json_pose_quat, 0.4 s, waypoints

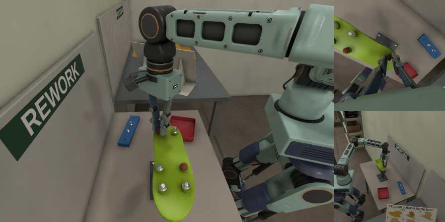R 467 231 233, 0 0 -100, 92 -39 0, 17. Base. Camera 345 608 576, 21 -78 -58, -96 -28 2
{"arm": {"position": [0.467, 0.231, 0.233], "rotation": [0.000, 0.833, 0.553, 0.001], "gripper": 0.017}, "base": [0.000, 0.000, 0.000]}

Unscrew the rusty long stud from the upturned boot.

{"arm": {"position": [0.467, 0.232, 0.233], "rotation": [0.000, 0.510, 0.860, 0.000], "gripper": 0.012}}
